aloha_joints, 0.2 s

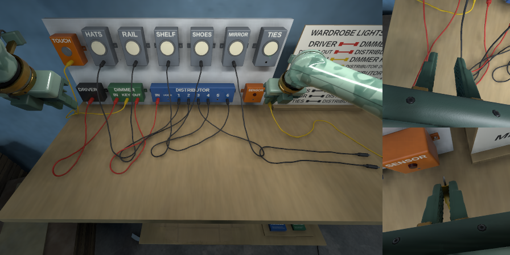R joints 88 42 -81 77 85 -76 61, 680 -291 89, 52 1 -86, -1 -100 -2, 10. L joints 137 67 -122 122 102 -81 79, 507 319 203, 52 1 -85, 0 -100 -1, 27. Torso joints 311. Base. Head 0 45. Camera 158 0 469, 71 0 -71, 0 -100 0
[2.397, 1.175, -2.125, 2.128, 1.777, -1.409, 1.378, 0.24, 1.528, 0.742, -1.407, 1.349, 1.486, -1.330, 1.059, 0.09, 0.311, 0.000, 0.000, 0.000, 0.002, 0.786]

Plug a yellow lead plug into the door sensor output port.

[2.396, 1.175, -2.125, 2.127, 1.777, -1.408, 1.377, 0.24, 1.533, 0.710, -1.409, 1.311, 1.514, -1.354, 1.053, 0.00, 0.311, 0.000, 0.000, 0.000, 0.001, 0.786]
